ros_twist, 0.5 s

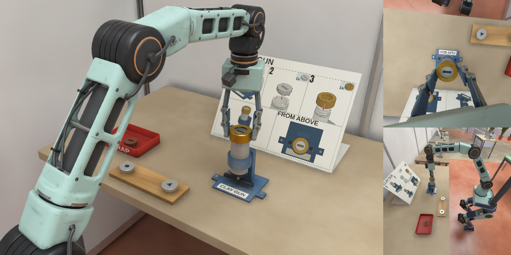R 595 90 185, 0 0 -100, -54 84 0, 58. Base. Camera -74 -488 672, 58 66 -48, 75 -66 -2

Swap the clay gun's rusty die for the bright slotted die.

twist: {linear: {x: 0.000, y: 0.000, z: -0.001}, angular: {x: -0.01, y: -0.01, z: -2.03}}
gripper: {position: 0.049}
cmd_vel: {linear: {x: 0.000, y: 0.000}, angular: {z: 0.000}}
